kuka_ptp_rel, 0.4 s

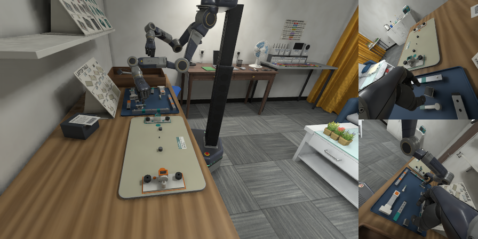R joints 6 49 -44 78 68 -92 -55, 449 54 1047, 0 1 -100, -25 97 1, 15, tips 15 26 124, 15 68 125, 6 43 74, -10 40 66, -21 39 60. L joints 30 33 -21 56 -22 -105 116, 437 444 865, 0 1 -100, 67 -74 -1, 15, tips 15 -26 125, 15 -68 125, 7 -43 74, -10 -40 66, -21 -39 59. Torso joints 709. Base. Camera 138 1367 1298, 5 -86 -51, -99 -9 5

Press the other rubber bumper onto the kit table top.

R: PTP_REL {A1 0.01, A2 0.02, A3 0.02, A4 -0.11, A5 0.04, A6 0.00, A7 -0.09}
R: GRIP(15.1)
L: PTP_REL {A1 -0.28, A2 0.18, A3 0.03, A4 -0.87, A5 0.14, A6 0.51, A7 0.44}
